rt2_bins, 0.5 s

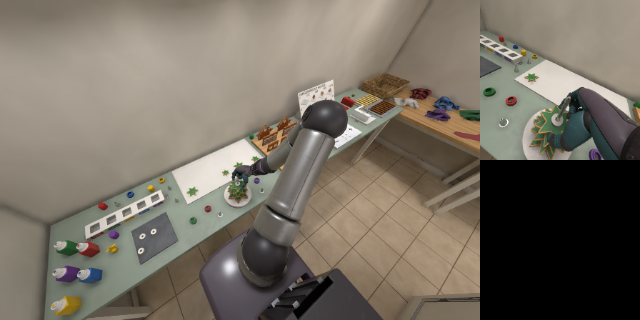R 422 -149 138, -5 36 -93, 99 16 0, 35, tips 15 12 125, 15 81 125, 6 44 73, -10 41 63, -21 39 58. Base. Camera 7 109 890, 55 -36 -76, -55 -84 0

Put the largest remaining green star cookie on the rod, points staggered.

0 152 102 161 128 128 105 159 128 128 128 128 128 128 128 128 128 128 127 129 128 128 128 128 128 128
